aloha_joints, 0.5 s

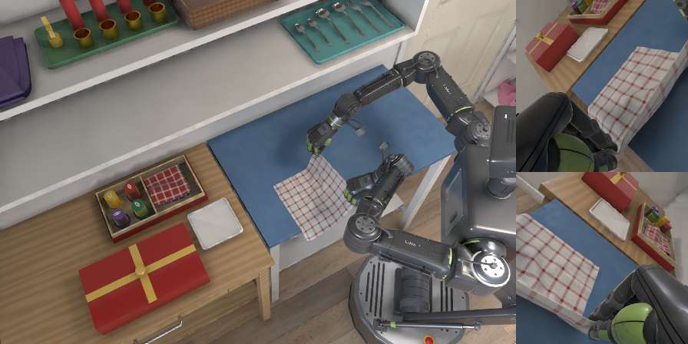R joints 100 62 -109 103 94 -37 -3, 519 -235 903, 6 5 -100, 75 66 8, 0, tips 13 40 126, 21 52 126, 4 50 126, -12 47 122, -28 49 110. L joints 91 -5 -98 109 57 -110 130, 374 -80 901, 7 2 -100, -94 -33 -7, 0, tips 15 -37 126, 23 -49 125, 4 -48 126, -12 -47 122, -28 -49 109. Torso joints 369. Base. Camera 488 698 2206, 15 -52 -84, -97 -22 -4
[1.590, -0.090, -1.710, 1.899, 1.003, -1.917, 2.276, 0.00, 0.015, -0.037, 0.126, 0.023, -0.049, 0.125, 0.004, -0.048, 0.126, -0.012, -0.047, 0.122, -0.028, -0.049, 0.109, 1.739, 1.089, -1.906, 1.797, 1.633, -0.644, -0.049, 0.00, 0.013, 0.040, 0.126, 0.021, 0.052, 0.126, 0.004, 0.050, 0.126, -0.012, 0.047, 0.122, -0.028, 0.049, 0.110, 0.369, 0.000, 0.000, 0.000]

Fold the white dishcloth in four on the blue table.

[1.585, -0.095, -1.712, 1.898, 1.004, -1.912, 2.273, 0.00, 0.016, -0.054, 0.120, 0.021, -0.040, 0.122, 0.005, -0.044, 0.123, -0.012, -0.047, 0.122, -0.027, -0.049, 0.110, 1.736, 1.090, -1.906, 1.794, 1.641, -0.655, -0.057, 0.00, 0.016, 0.058, 0.121, 0.020, 0.041, 0.122, 0.004, 0.044, 0.124, -0.012, 0.047, 0.122, -0.028, 0.049, 0.110, 0.369, 0.000, 0.000, 0.000]
